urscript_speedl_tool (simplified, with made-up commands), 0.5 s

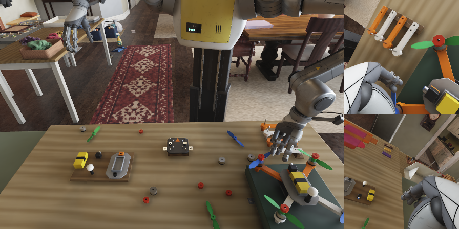R -394 282 911, 0 100 0, -37 0 -93, 104, tips 9 -10 133, 25 112 135, 7 113 135, -11 113 131. L 366 557 503, -36 80 -49, -15 -56 -81, 104, tips 9 10 133, 26 -112 135, 6 -107 136, -11 -43 72. Base. Camera 1532, -2 59 80, 100 3 0

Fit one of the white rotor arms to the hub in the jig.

right: speedl(in_tool([0.000, 0.000, 0.000, 0.00, 0.00, 0.00]), a=5)
right: rq_move(0)
right: set_thumb([0.000, 0.000, 0.000])
right: set_index([0.000, 0.000, 0.000])
right: set_middle([0.000, 0.000, 0.000])
right: set_ring([0.000, 0.000, 0.000])
left: speedl(in_tool([0.100, -0.280, -0.183, 0.87, 0.44, -0.26]), a=5)
left: rq_move(0)
left: set_thumb([0.000, 0.000, 0.000])
left: set_index([0.000, 0.000, 0.000])
left: set_middle([0.000, 0.000, 0.000])
left: set_ring([0.000, 0.000, 0.000])
set_base([0.000, 0.000, 0.000])
